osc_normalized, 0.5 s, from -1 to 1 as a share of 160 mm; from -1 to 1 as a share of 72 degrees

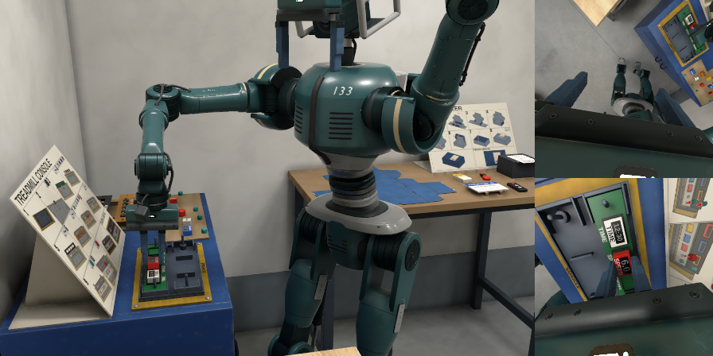R 537 -142 955, 7 0 -100, 82 -58 6, 23. L 379 172 1385, 0 0 -100, 0 -100 0, 110. Base. Camera 1128 798 1472, -68 -67 -30, -70 72 -2

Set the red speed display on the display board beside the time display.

[-0.001, -0.001, -0.033, 0.000, 0.000, 0.000, 0.65, 0.000, 0.000, 0.000, 0.000, 0.000, 0.000, -1.00, 0.000, 0.000, 0.000]
